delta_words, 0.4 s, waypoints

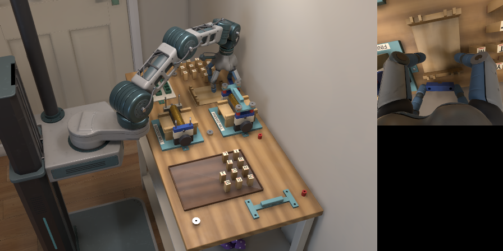R 144 1083 1454, -6 100 0, 60 4 80, 102, tips 0 -57 158, 56 0 158, 0 64 158, -64 0 158. Base. Camera 1141, 0 68 74, 100 0 0

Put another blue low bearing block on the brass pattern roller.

R left 50 up 90 near 30 cw 16 close 15t500499500i501500500m500485499r515500499 B500500500
